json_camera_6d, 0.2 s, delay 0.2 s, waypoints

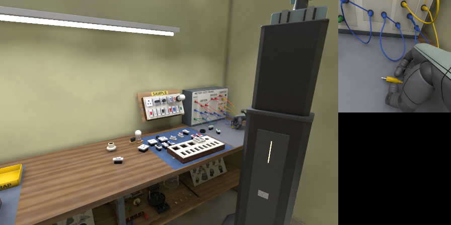R 557 137 1600, -42 88 22, -11 -29 95, 9, tips 22 36 128, 23 76 131, 8 53 89, -13 48 79. Base. Camera 551, 0 -96 -26
{"arm": {"position": [0.557, 0.137, 1.600], "rotation": [-0.902, -0.369, -0.223, -0.114, -0.294, 0.949], "gripper": 0.009, "thumb": [0.022, 0.036, 0.128], "index": [0.023, 0.076, 0.131], "middle": [0.008, 0.053, 0.089], "ring": [-0.013, 0.048, 0.079]}, "base": [0.000, 0.000, 0.000]}

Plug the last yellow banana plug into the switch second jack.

{"arm": {"position": [0.556, 0.138, 1.601], "rotation": [-0.903, -0.368, -0.223, -0.114, -0.295, 0.949], "gripper": 0.003, "thumb": [0.022, 0.040, 0.129], "index": [0.024, 0.071, 0.131], "middle": [0.008, 0.052, 0.089], "ring": [-0.013, 0.048, 0.080]}, "base": [0.000, 0.000, -0.001]}
